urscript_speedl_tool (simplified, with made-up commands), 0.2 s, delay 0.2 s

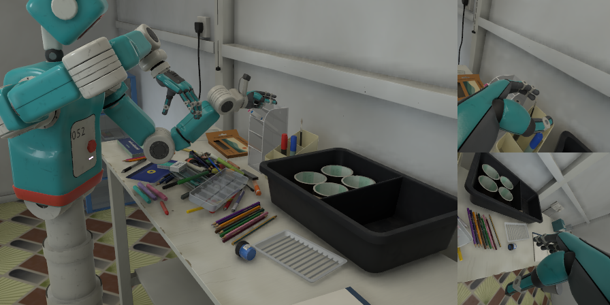R -100 249 938, 0 100 0, 96 0 -29, 63, tips 10 -8 81, 14 69 82, 3 70 83, -8 70 80, -19 69 68. L 124 292 1239, 98 21 -1, -2 1 -100, 33, tips 9 -9 82, 16 -52 83, 4 -53 82, -7 -26 44, -14 -26 39. Camera 541, 0 34 94, 100 0 0

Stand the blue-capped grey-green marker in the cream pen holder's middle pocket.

right: speedl(in_tool([0.000, 0.000, 0.000, 0.00, 0.00, 0.00]), a=5)
right: rq_move(0)
right: set_thumb([0.000, 0.000, 0.000])
right: set_index([0.000, 0.000, 0.000])
right: set_middle([0.000, 0.000, 0.000])
right: set_ring([0.000, 0.000, 0.000])
right: set_little([0.000, 0.000, 0.000])
left: speedl(in_tool([0.000, 0.000, 0.000, 0.00, 0.00, 0.00]), a=5)
left: rq_move(122)
left: set_thumb([0.000, 0.000, 0.000])
left: set_index([0.000, 0.000, 0.000])
left: set_middle([0.000, 0.000, 0.000])
left: set_ring([0.000, 0.000, 0.000])
left: set_little([0.000, 0.000, 0.000])
